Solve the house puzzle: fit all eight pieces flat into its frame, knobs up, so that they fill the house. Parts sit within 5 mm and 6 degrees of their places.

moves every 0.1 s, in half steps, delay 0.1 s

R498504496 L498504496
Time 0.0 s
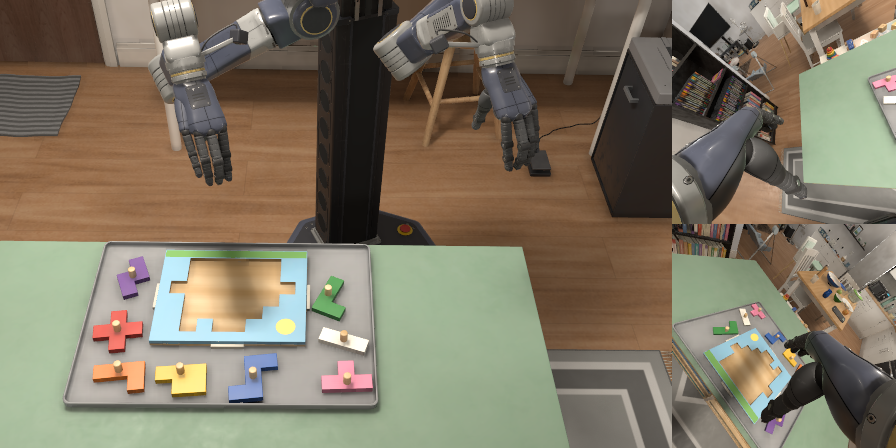C545 R454723511499600501541501409096t515488623i521606624m504606625r487607622l472604602e425731577 L576714513500600500459500591096t515512623i521394624m504394625r487393622l472396602e539717583

B502498495
B507494483
B513488468
B518482454
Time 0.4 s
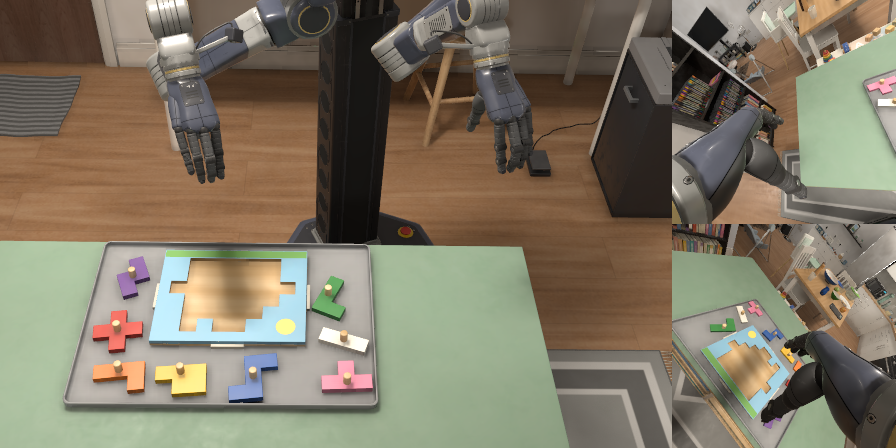C545 R449722512499600500538500407096t515488623i521606624m504606625r487607622l472604602e424731578 L571714510499600499463500593096t515512623i521394624m504394625r487393622l472396602e537717581

B523477442
B527473432
B527473432
B526476436
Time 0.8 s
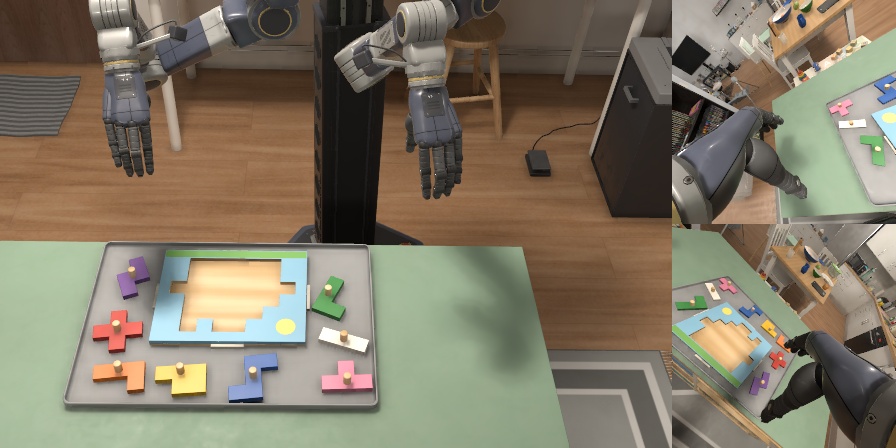C545 R419723516500600500520500402096t515488623i521606624m504606625r487607622l472604602e410731583 L539714491500600500480500598096t515512623i521394624m504394625r487393622l472396602e524717567

B523479443
B518481452
B512486464
B506492480
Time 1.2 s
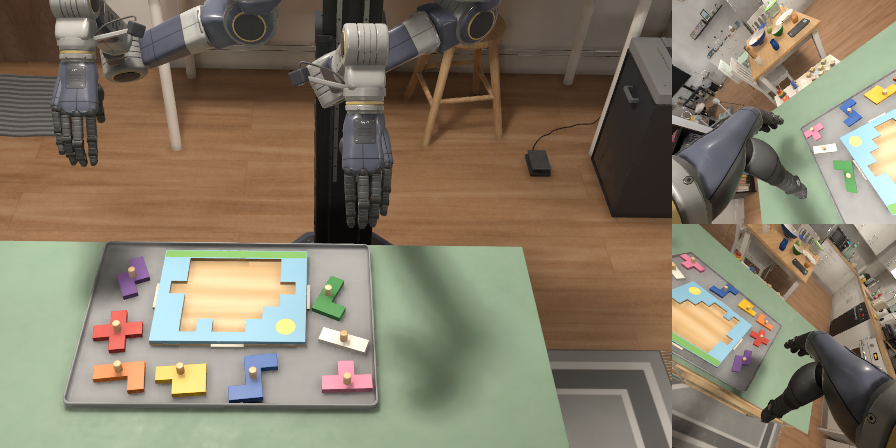C545 R397723523500600501503501400096t515488623i521606624m504606625r487607622l472604602e397731592 L511715479500600500497500600096t515512623i521394624m504394625r487393622l472396602e507717556

R508500495
L512502493
hold
hold
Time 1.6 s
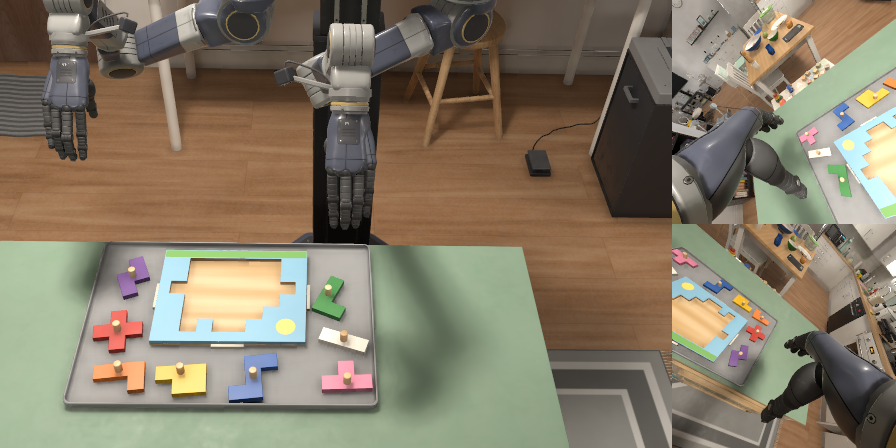C545 R395722525500600500501500400096t515488623i521606624m504606625r487607622l472604602e395731594 L508714478499600500499500600096t515512623i521394624m504394625r487393622l472396602e503717554

hold
hold
hold
hold
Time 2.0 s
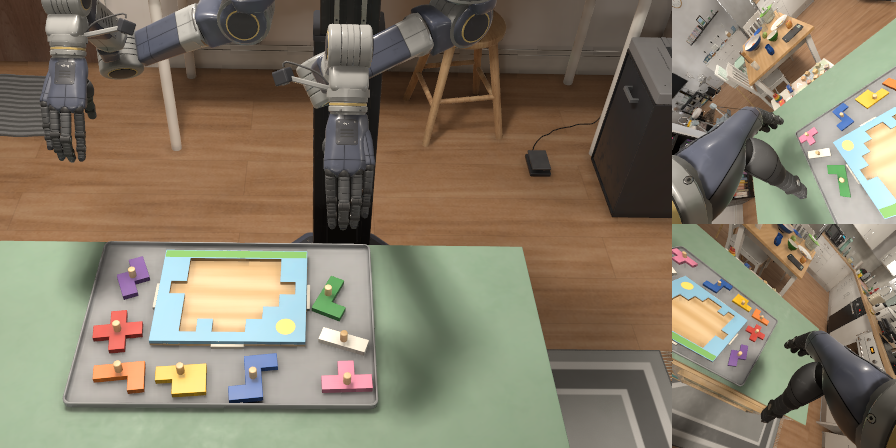C545 R394723524500600501501501400096t515488623i521606624m504606625r487607622l472604602e395731594 L507715478500600500499500600096t515512623i521394624m504394625r487393622l472396602e503717554

hold
hold
R502502497 L501504496
Ri501500500r500494501l500499500
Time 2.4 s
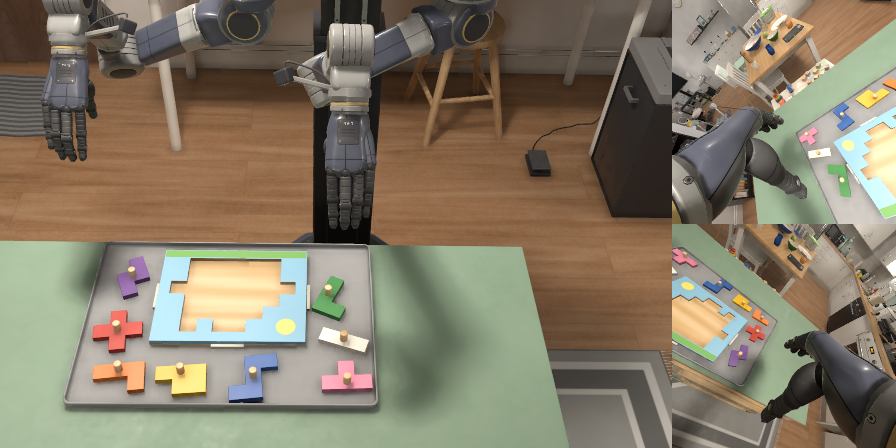C545 R395723524500600501501501400096t515488623i521606624m504606625r487607622l472604602e395731594 L508714478500600500499500600096t515512623i521394624m504394625r487393622l472396602e503717554

Ri502500500m501500500r500467498l502482507
Rm502500500r502438474l505451500
R501502496i502500500r502445453l507438474
Rr503470452l505457455
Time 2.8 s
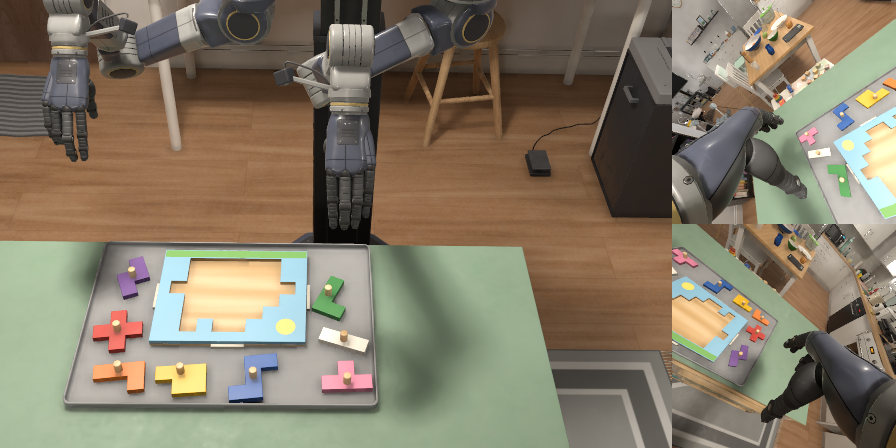C545 R395723524500600501501501400096t515488623i523606624m505606625r487555608l474568608e395731594 L508715478500600500499500600096t515512623i521394624m504394625r487393622l472396602e503717554

Rl503485459
Rl500500480
hold
R506504494t500507501i500490501m500492500r500501496l500500498 L506502494
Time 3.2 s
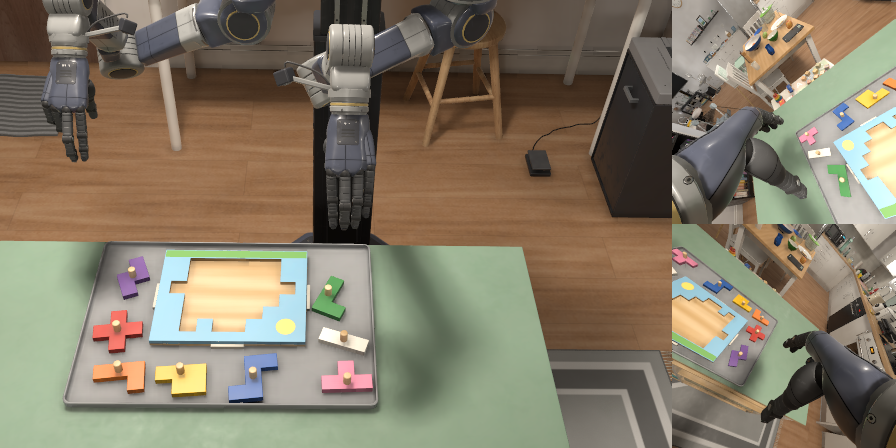C545 R395723524500600501501501400096t515488623i524605624m506606625r490539570l478539561e395731594 L508715478500600500499500600096t515512623i521394624m504394625r487393622l472396602e503717554

R516506487500498500500t500512501i500485501m500488500 L515502488500496500500
R532512473500494500500t500512501i500487500m500488500 L532502480500492500500
R553520458500492500500t500513500i500489500m500488500 L553502470500488500500
R571526446500490500500t500512500i500488500m500488500 L572504463500484500500
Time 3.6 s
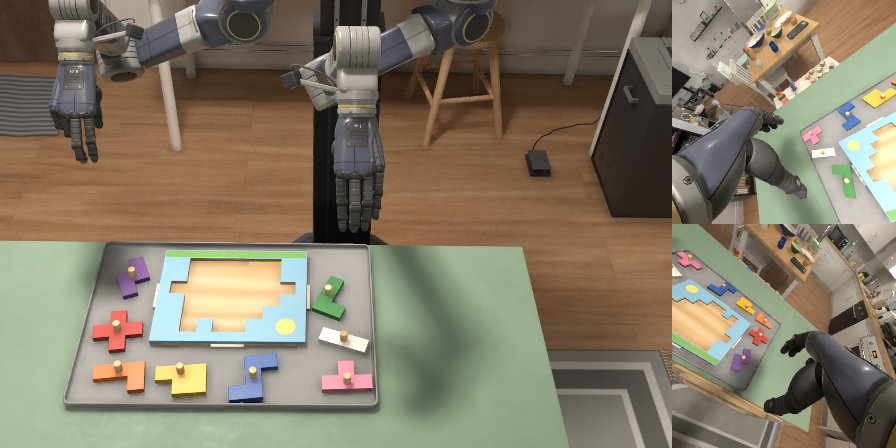C545 R400725521500600500504500400077t515500624i524590625m506594625r490540566l478539560e395731592 L512714476499600500495500600096t515512623i521394624m504394625r487393622l472396602e504717553

R584532438500488500500t500513500i500488500m500488500e506516483 L587504461501480498500
R589540434500486500500t500512500i500488500m500488500e509518479 L596502462501478498500
R589544434500486500500t500511500i500495500m501488500e512522474 L599502465500476500500
R589546434499486497500t500509500i500495500m501495500e516522472 L601502470500476500500
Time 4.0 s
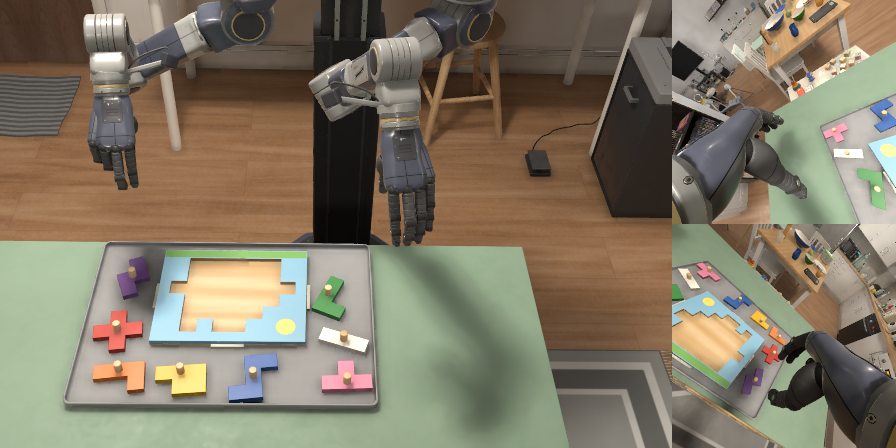C545 R419732508499600501514501401046t515515624i524575625m506578625r490540566l478539560e396734582 L532715469499600500480500598096t515512623i521394624m504394625r487393622l472396602e509716544

R590546435499486497500t500502500i500497500m500495500 L600504474500478500500
R590546435498486499500t500503500 L602504478501478498500e516490479
R590546432498486499500i500498500l501500499 L605502482501478498500
R590546432498486499500t500502500i500499500l501500500 L604502487500478500500
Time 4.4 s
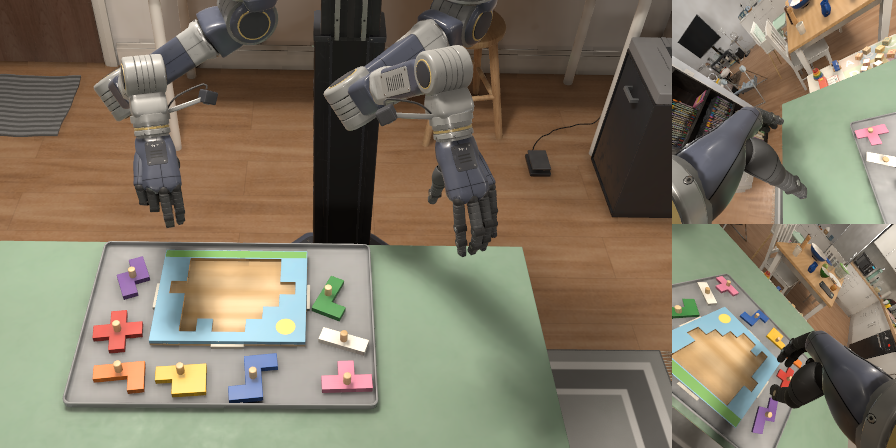C545 R439742494499600501525501403036t515521624i524572625m506572625r490540566l478539560e400738569 L554715464499600500463499593096t515512623i521394624m504394625r487393622l472396602e516715535

R589548434498486499500 L604502491498476499500
R590548435498486499500e523508460 L598502497499478497500
R590546435498486499500e525502459 L588502500501482498500
R590546432498486499500e530504458 L571502501500484500500
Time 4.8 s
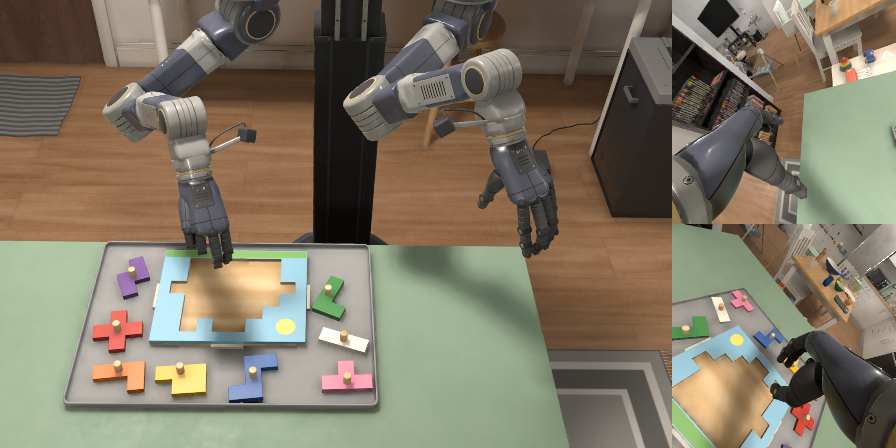C545 R459753480499600501535501406034t515522624i524571625m506571625r490540566l479539560e407740555 L576715464499600500448500585096t515512623i521394624m504394625r487393622l472396602e525714528

R588548431498486499500e533502457 L546502499500490500500
R588548431500484500500 L527502496501494498500
R588546431498486499500 L512502496
R590548432498486499500 L505502496
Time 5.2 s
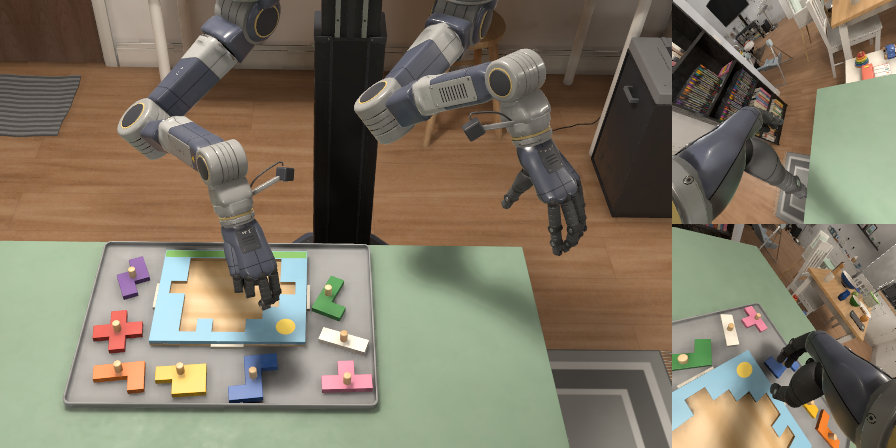C545 R479763466499600501546501411034t515522624i524571625m506571625r490540566l479539560e418739541 L585715465499600500442500581096t515512623i521394624m504394625r487393622l472396602e530713525

R590548432498486499500
R589546429498486499500
R590542427497486501500
R585536431497486501500e558480462
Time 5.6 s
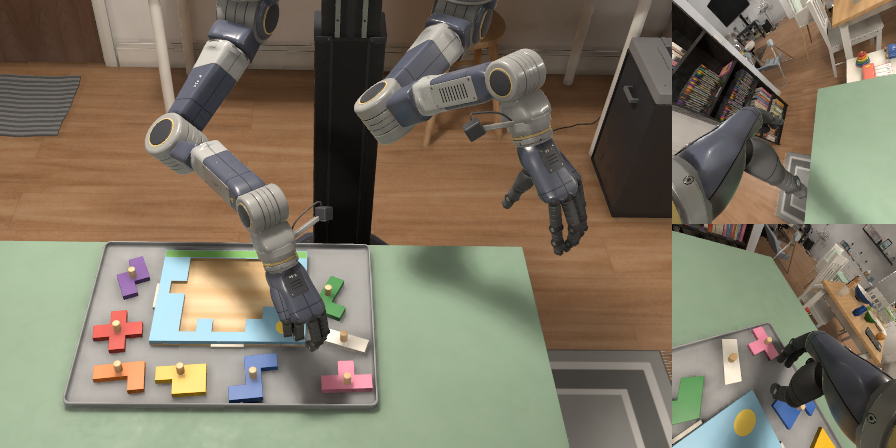C545 R498773452500600501555501416034t515522624i524571625m506571625r490540566l479539560e433738529 L585715465500600500442500581096t515512623i521394624m504394625r487393622l472396602e530713525

R574530438498488499500e554478468
R555526448498492499500
R537524462498494499500
R518518476
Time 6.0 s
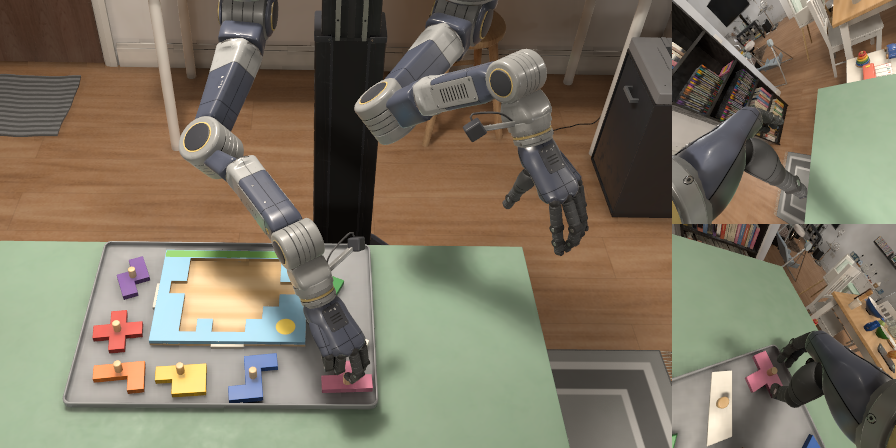C545 R513779442499600500561501421034t515522624i524571625m506571625r490540566l479539560e450732520 L585715465500600500442500581096t515512623i521394624m504394625r487393622l472396602e530713525

R505510484
hold
hold
hold
R499516490t500505500i500495500m500495500
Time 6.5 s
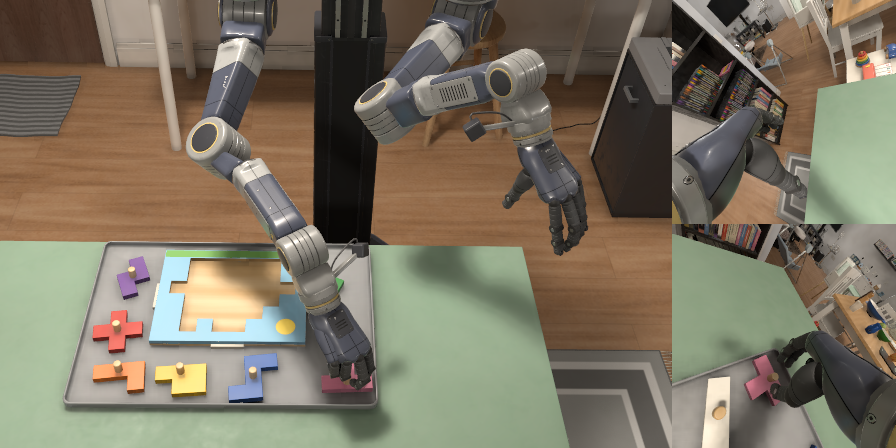C545 R515780440500600500562500421034t515522624i524571625m506571625r490540566l479539560e454732519 L585715465500600500442500581096t515512623i521394624m504394625r487393622l472396602e530713525

R498526489
R499530490t500505500i500495500m500495500
R501528491t500505500i500495500m500495500
R501524491t500504500i500495500m500495500
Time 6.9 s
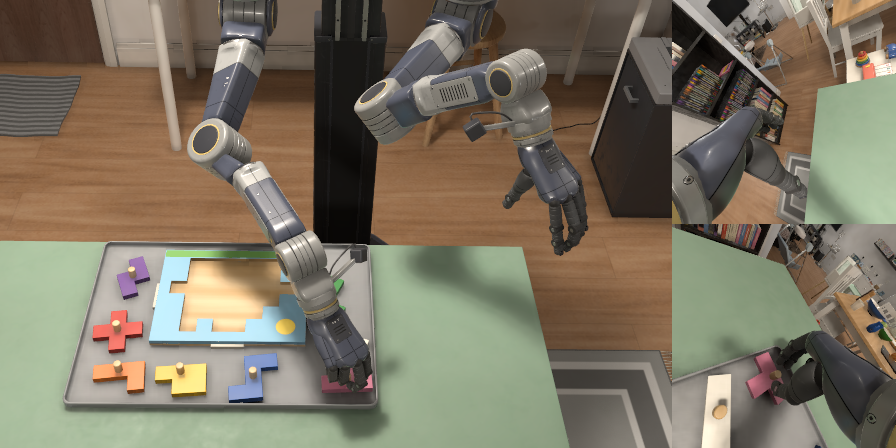C545 R514784440500600500562500421024t515527624i524566625m506567625r490540566l479539560e454734520 L585715465500600500442500581096t515512623i521394624m504394625r487393622l472396602e530713525

R502522489t500504500i500494500m500495500
R502516489t500504500i500494500m500495500
Rt500504500i500494500m500495500
Rt500506500i500494500m500495500
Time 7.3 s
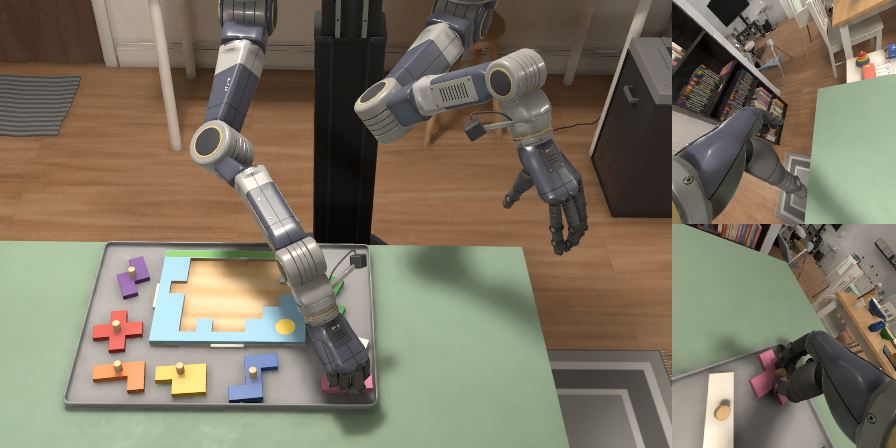C545 R514787440500600500562500421014t515531625i524559626m506560626r490540566l479539560e455735520 L585715465500600500442500581096t515512623i521394624m504394625r487393622l472396602e530713525

Rt500506500i500497500m500494500
Rt500507499i499500499m500494499
Rt500505499i499496499m500499499
Rt501509497i499494498m500498498r500500499l500500499
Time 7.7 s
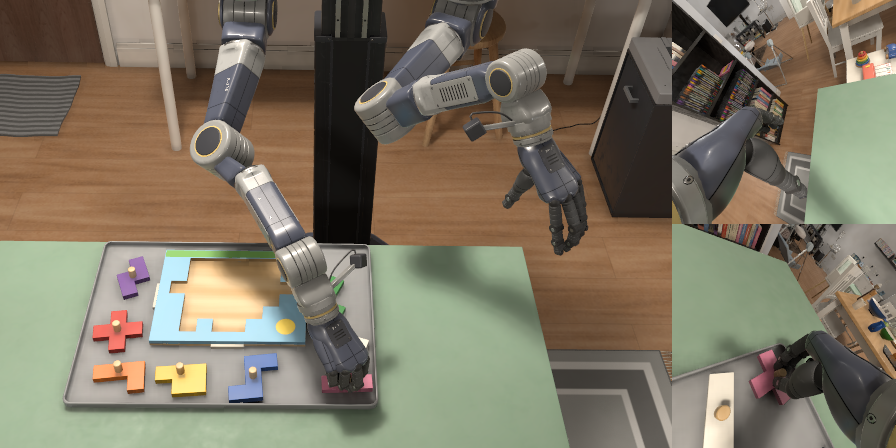C545 R514787440500600500562500421007t515534625i524556626m506555626r490540566l479539560e455735520 L585715465500600500442500581096t515512623i521394624m504394625r487393622l472396602e530713525

Rt501511496i499492498m500496497r500500497l500500497
Rl501500497
Ri498494498r500500497
R499508490r500500497l501501497
R499496490
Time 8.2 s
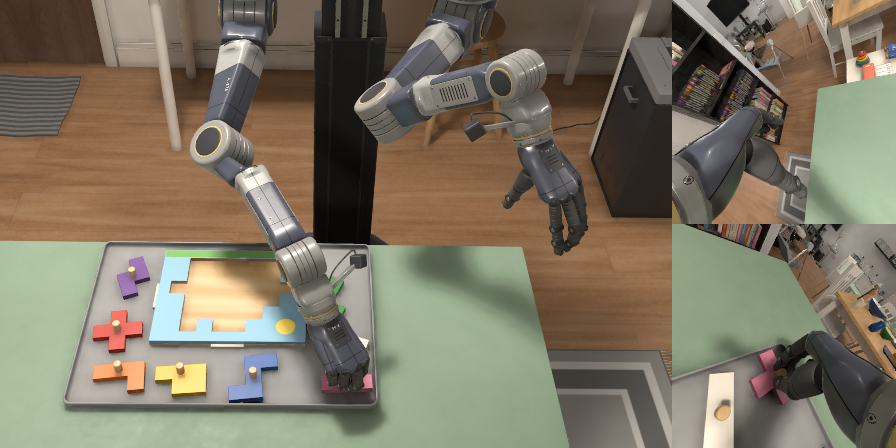C545 R514787440500600500562500421006t515534625i524555626m506555625r490540563l479539557e455735520 L585715465500600500442500581096t515512623i521394624m504394625r487393622l472396602e530713525

R499482490r500500497l500500498
R502460489r500501497l500500498
R500448493
R487456498500508500500e446492506
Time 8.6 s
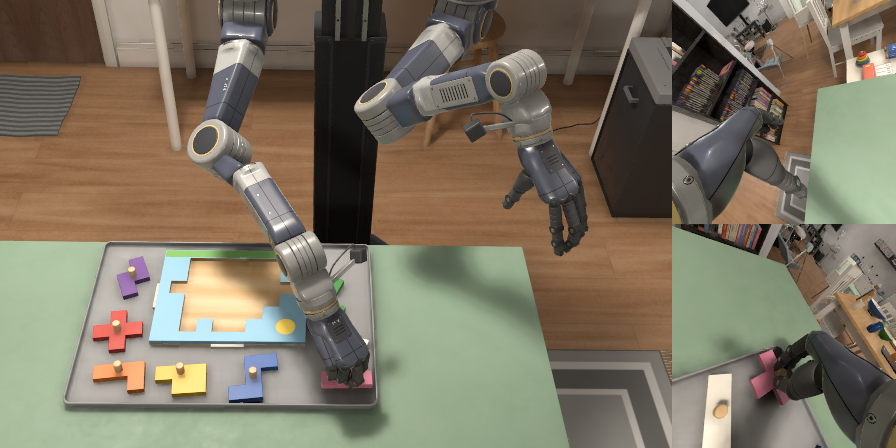C545 R514782440500600500562500421006t515535625i524555626m506555625r490540560l479540554e454733520 L585715465500600500442500581096t515512623i521394624m504394625r487393622l472396602e530713525

R470474509503520499500r500501498l500501498e432504516
R450492522503532499500e420520531
R432500532500544500500e414530544
R417502539500552500500r500501499l500501499e417536554
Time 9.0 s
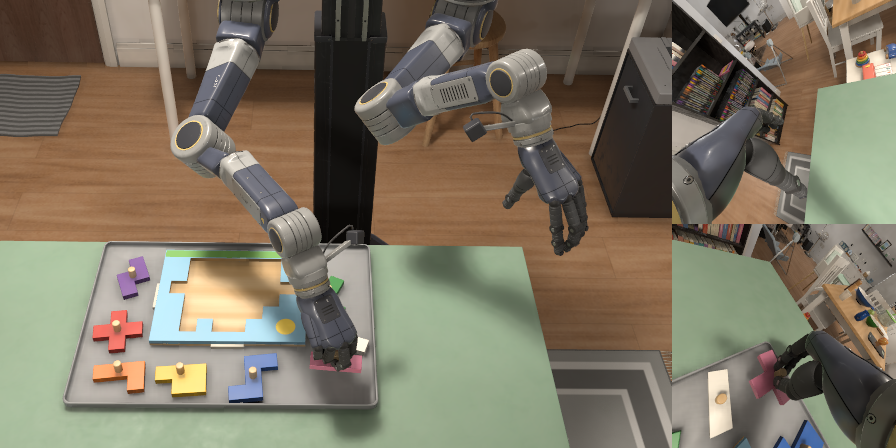C545 R507775444500600500550500413006t515535625i524555626m506555625r490541557l478541552e445733522 L585715465500600500442500581096t515512623i521394624m504394625r487393622l472396602e530713525

R411502542503558499500e427536557
R408504543503560499500e437534557
R409504541502560501500e447532556
R409504541502560501500e457530555
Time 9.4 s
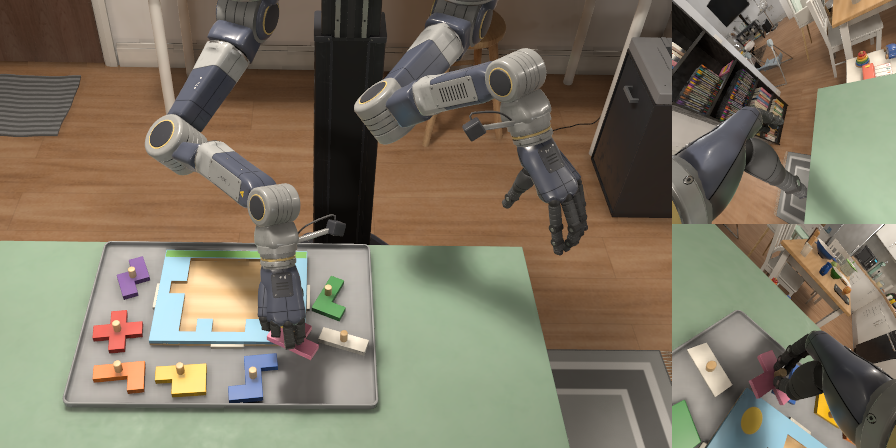C545 R487774454500600500509500400006t515535625i524555626m506555625r490542556l478542551e431741532 L585715465500600500442500581096t515512623i521394624m504394625r487393622l472396602e530713525

R408504543502560501500e462528554
R408504543502560501500e466526552
R410504544502560501500e472524551
R410504544504558501500e477524550
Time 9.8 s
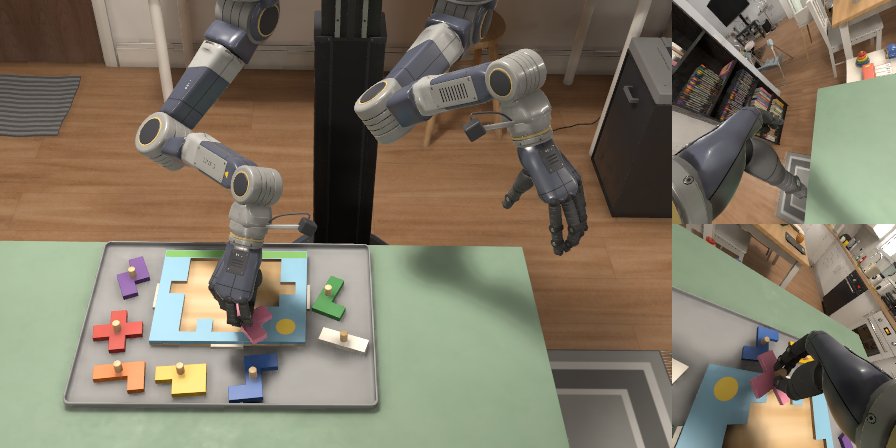C545 R466774464500600499464499407006t515535625i524555626m506555625r490542556l478542551e424746541 L585715465500600500442500581096t515512623i521394624m504394625r487393622l472396602e530713525

R411504542504558501500e479522546
R421506537503552502500e483518541
R437508528502542501500e485516538
R459520516502526501500
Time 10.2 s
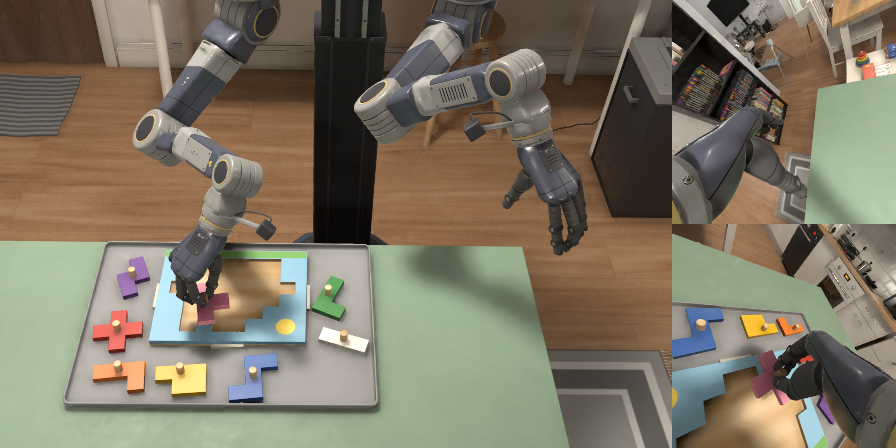C545 R447774475500600499428500431006t515535625i524555626m506555625r490542556l478542551e421750549 L585715465500600500442500581096t515512623i521394624m504394625r487393622l472396602e530713525

R480532506502514501500
R493532500
R499524497502502501500
R501514496
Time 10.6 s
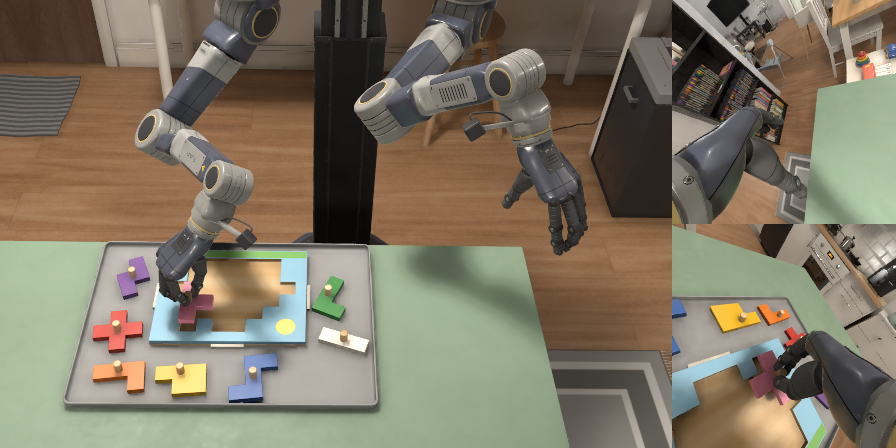C545 R440779478500600499419500441006t515535625i524555626m506555625r490542556l478542551e422753553 L585715465500600500442500581096t515512623i521394624m504394625r487393622l472396602e530713525

R503508495
hold
hold
hold
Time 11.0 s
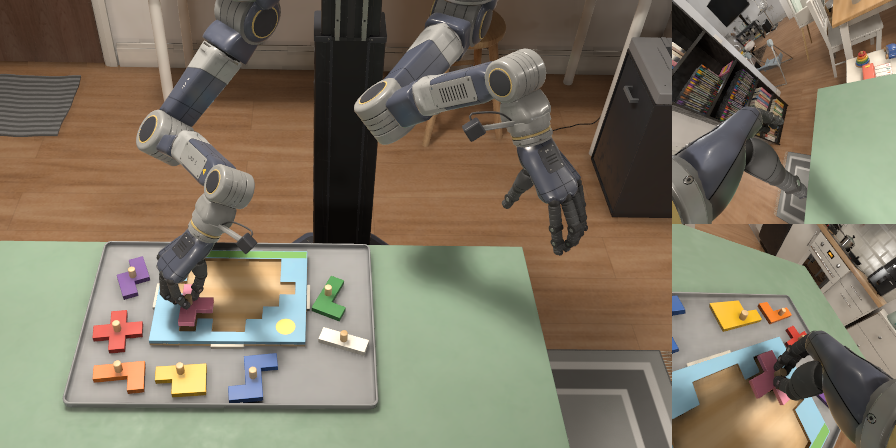C545 R441781478500600500419500441006t515535625i524555626m506555625r490542556l478542551e422753553 L585715465500600500442500581096t515512623i521394624m504394625r487393622l472396602e530713525

hold
R502504494
R501506491
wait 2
R502506497i499494498m500497499r499501499
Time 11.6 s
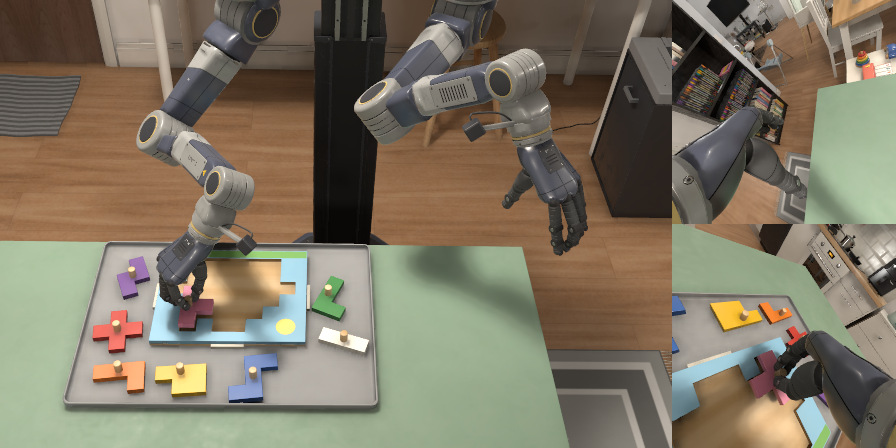C545 R441781477500600500419500441006t515535625i524555626m506555625r490542556l478542551e422753552 L585715465500600500442500581096t515512623i521394624m504394625r487393622l472396602e530713525

R503508499
R503508499
R502508497
R501510496
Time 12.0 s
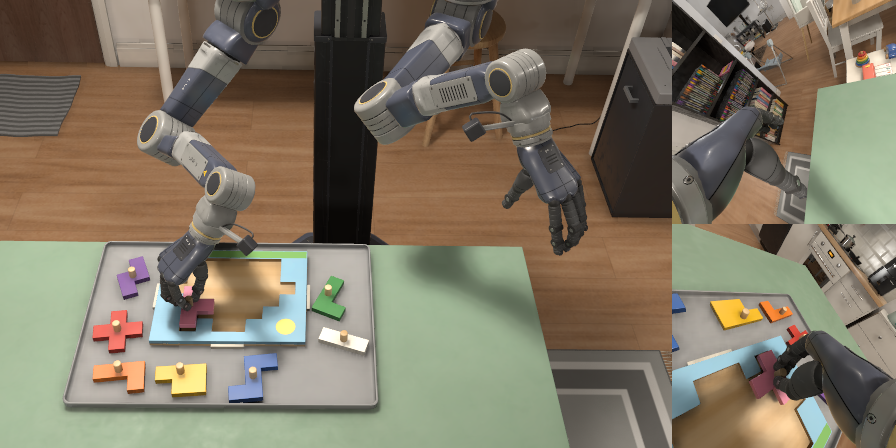C545 R441782478500600500419500441006t515535624i524555626m507555625r489543556l478542551e422754553 L585715465500600500442500581096t515512623i521394624m504394625r487393622l472396602e530713525

R501514496
R502514497
R503514495
R502512494
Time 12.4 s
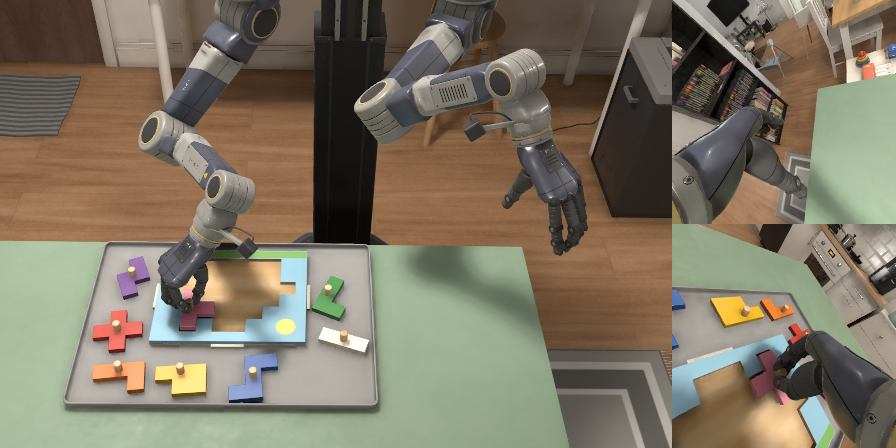C545 R441784478500600500419500441006t515535624i524555626m507555625r489543556l478542551e423755554 L585715465500600500442500581096t515512623i521394624m504394625r487393622l472396602e530713525

R501510491
R502506489
R500504488
R501506491
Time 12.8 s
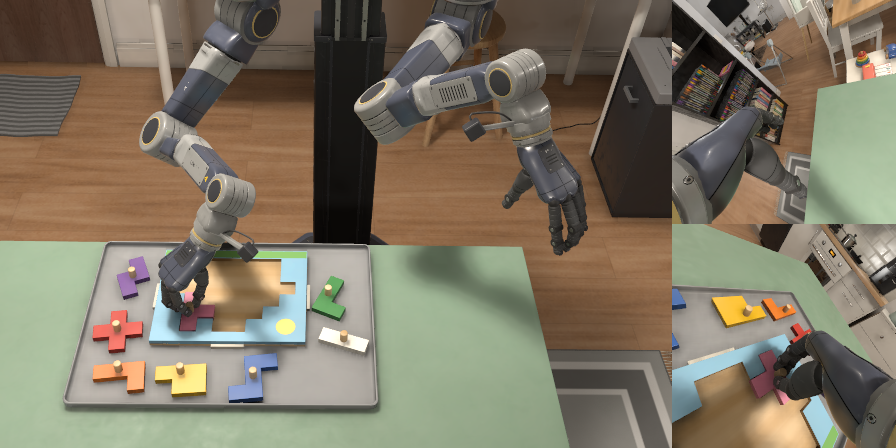C545 R441785477500600500419500441006t515535624i524555626m507555625r489543556l478542551e423755554 L585715465500600500442500581096t515512623i521394624m504394625r487393622l472396602e530713525

R502508494
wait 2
R502504494t502508498i499496499m499498499
Rt501503500i500499500m500499500
Rt500499500i500501500m500501500
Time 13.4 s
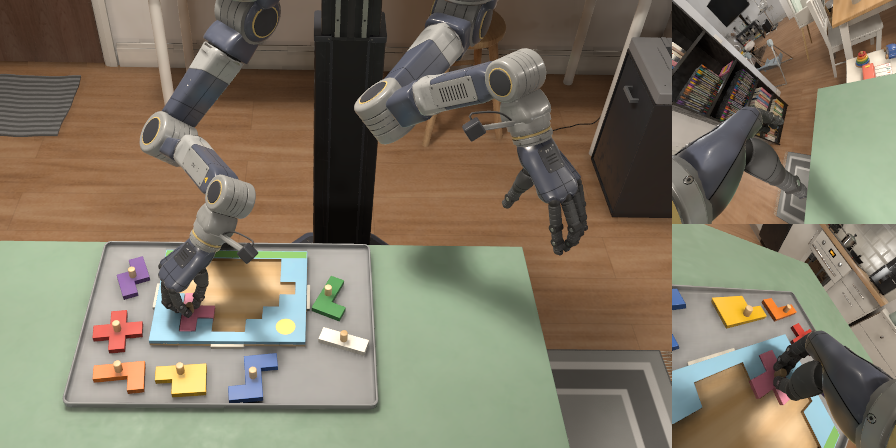C545 R441786477500600500419500442006t515534625i524554626m506555625r489543556l478542551e423755553 L585715465500600500442500581096t515512623i521394624m504394625r487393622l472396602e530713525

Rt500498500i500503500m501502500
R502504494t500497500i500504500m500504500
R502502494t500496500i500505500m500505500
R501490496t501488500i500513500m500513500r500498504l500499504
R503476495t501490500i499513500m500512500r500499504l500499503e485492509
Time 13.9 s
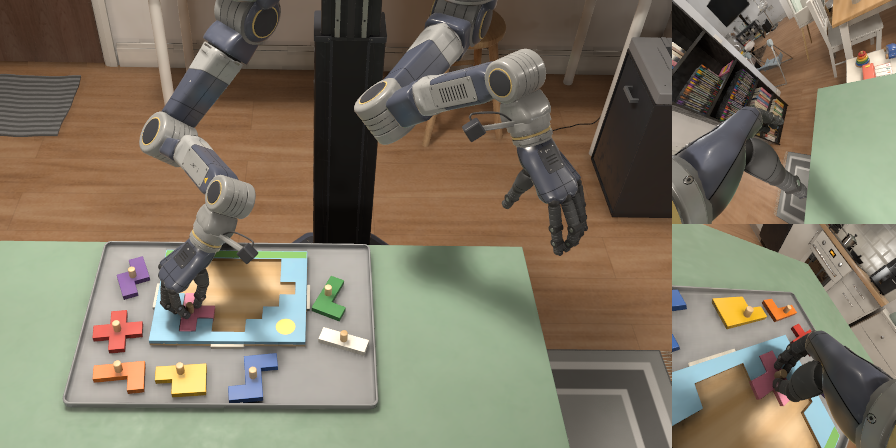C545 R441785476500600500419500441013t514530625i524559626m506559625r489543556l478542551e423755553 L585715465500600500442500581096t515512623i521394624m504394625r487393622l472396602e530713525

R510470488502496501500t500494499r501498507l501498506
R521474475502490501500t500499499l501499502
R537486455500480500500r500500503l501498503
R554498435500472500500i500500499r500500502l501499503
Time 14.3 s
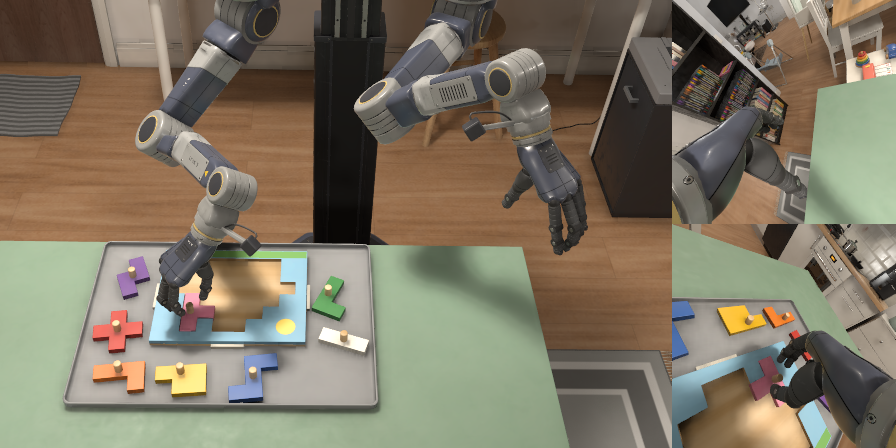C545 R443779474500600500421500439034t515522624i524571626m507571625r490540563l478540556e423751549 L585715465500600500442500581096t515512623i521394624m504394625r487393622l472396602e530713525

R569504423500466500500r500500502
R575504418500462500500r500500502e515474459
R577504414500460500500e517470459
R575504415500462500500r500500501l500501501e522474462
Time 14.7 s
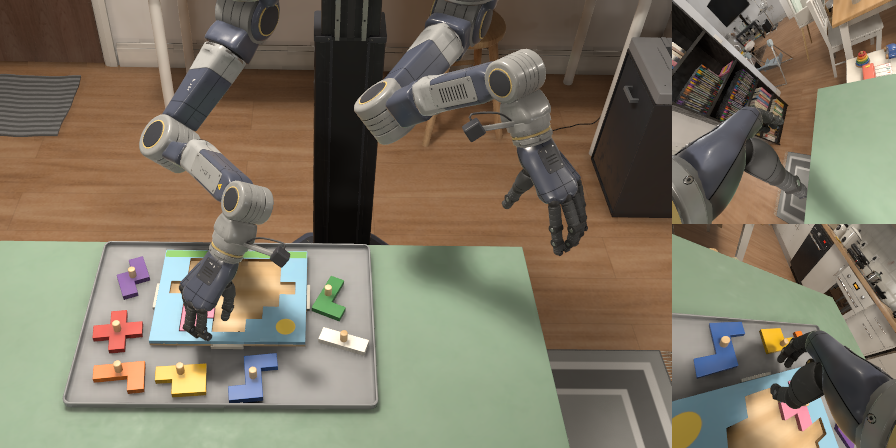C545 R457778459500600500439500421034t515522624i524571625m507571625r490541565l479538559e428745538 L585715465500600500442500581096t515512623i521394624m504394625r487393622l472396602e530713525

R565506426498468499500e521480471
R551510440498474499500
R531516460498484499500
R514520478500492500500
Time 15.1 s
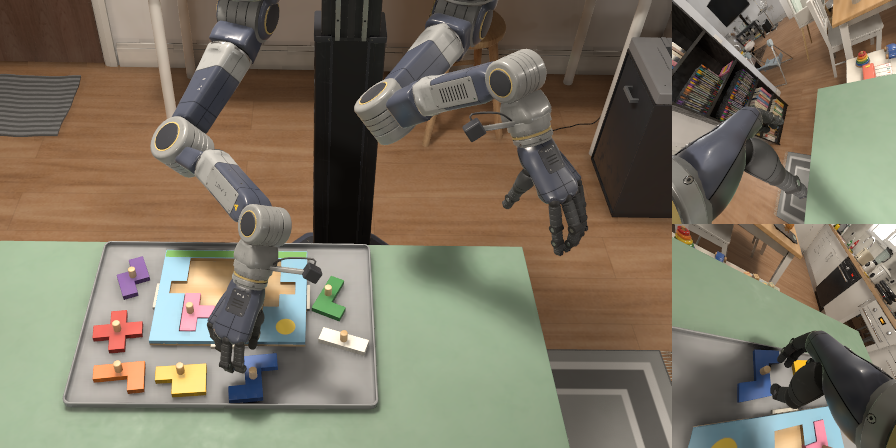C545 R471779444500600501460500408034t515522624i524571625m507571625r490541566l479539560e436739528 L585715465500600500442500581096t515512623i521394624m504394625r487393622l472396602e530713525

R505518489
hold
hold
hold
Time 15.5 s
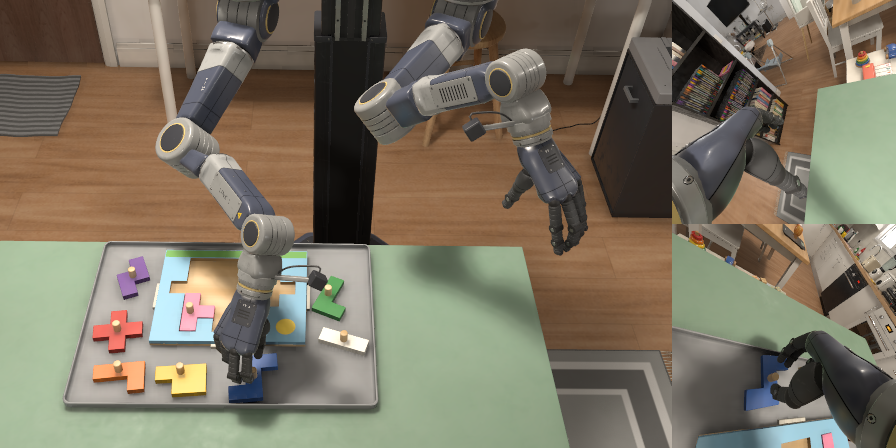C545 R473781442500600500463500407034t515522624i524571625m507571625r490541566l479539560e438739527 L585715465500600500442500581096t515512623i521394624m504394625r487393622l472396602e530713525

R502512497t500504500i500496500m500495500
R501520498
R502524497i500496500m500495500
R502526494t500503501i500496501m500495500
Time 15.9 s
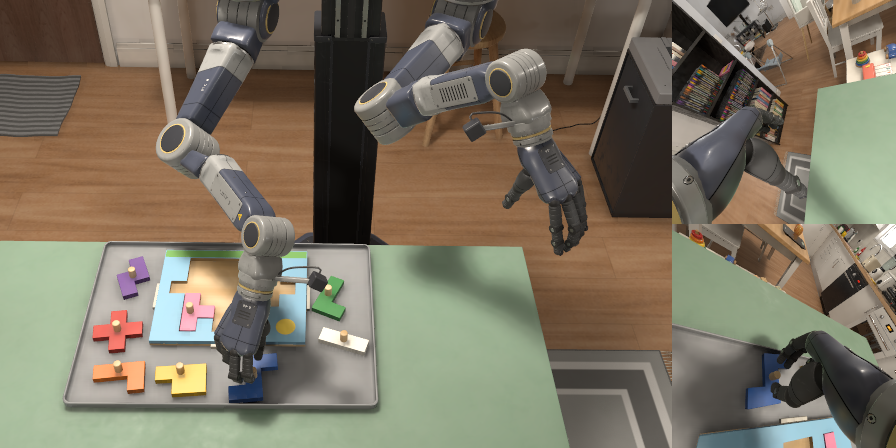C545 R473783443500600500463500407028t515525624i524568625m507568625r490541566l479539560e438740528 L585715465500600500442500581096t515512623i521394624m504394625r487393622l472396602e530713525

R502526494t500503500i500496500m500495500
R502522494t500504500i500495500m500495500
Rt500505500i500494500m500494500
R502508494m500495500
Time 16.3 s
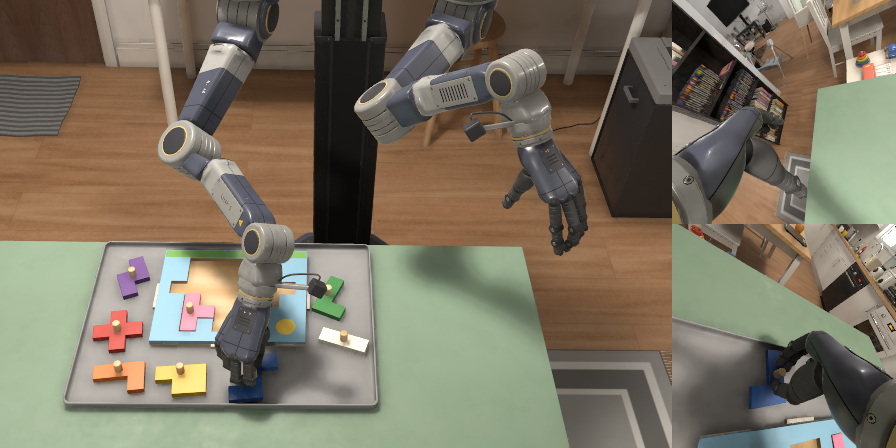C545 R473787443500600500463500407020t515528624i524563625m506562625r490541566l479539560e439741529 L585715465500600500442500581096t515512623i521394624m504394625r487393622l472396602e530713525

Rt500505500i500495500m500494500
Rt500506500i500494500m500494500
Rt500507500i500494500m500499500
Rt500506499i500499499m500501499
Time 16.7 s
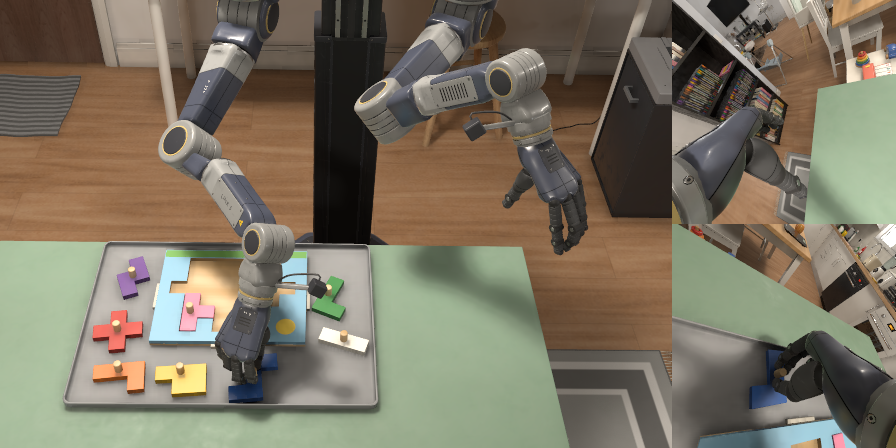C545 R473787443500600500463500407009t515532625i524558626m507556626r490541566l479539560e439741528 L585715465500600500442500581096t515512623i521394624m504394625r487393622l472396602e530713525

Ri499497498m500497498
Rt501508497i499495498m499493497r500500498l500500498
Rt501508497i499493498m499492497r500500497
Rl501500497
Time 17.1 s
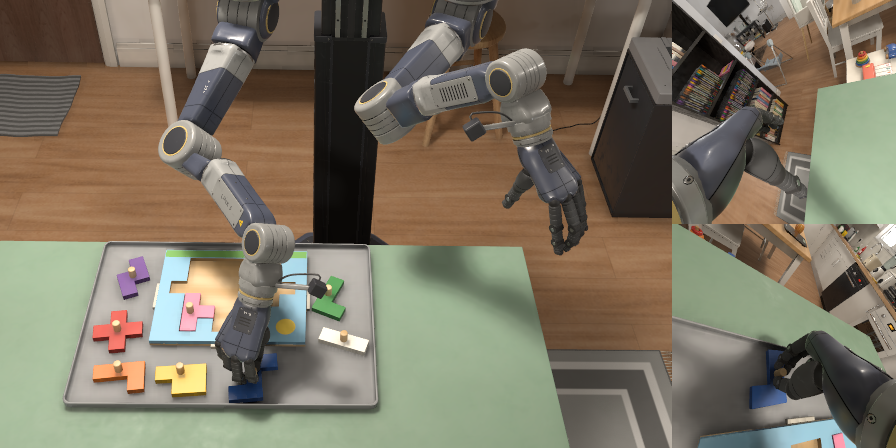C545 R473787443500600500463500407007t515534625i524557626m507556625r490541566l479539559e439741528 L585715465500600500442500581096t515512623i521394624m504394625r487393622l472396602e530713525

R502506494t501509497m500496498r500500497
R503494495m500497499r500500497l501501498
R503478495l500500498
R499458494r500500497l500500498e470488506
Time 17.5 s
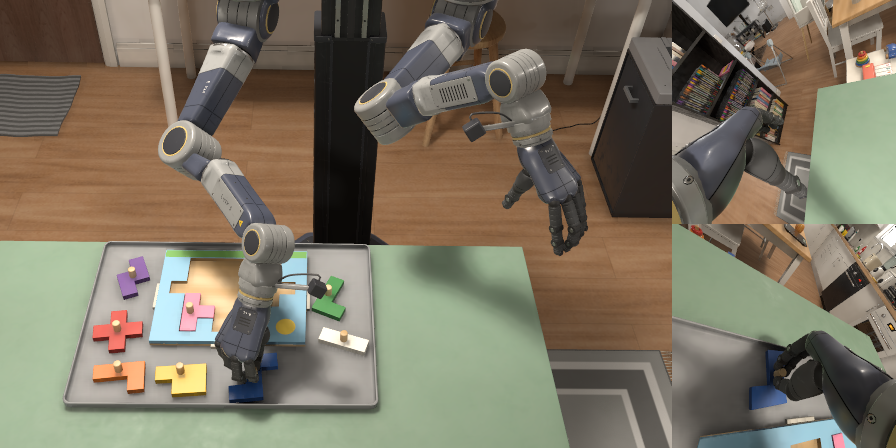C545 R473786443500600500463500407005t515534624i524556626m506554625r490541562l479540556e439741528 L585715465500600500442500581096t515512623i521394624m504394625r487393622l472396602e530713525

R498448499
R491460513r500501497l500501498
R482480531500502500500
R468494553500504500500
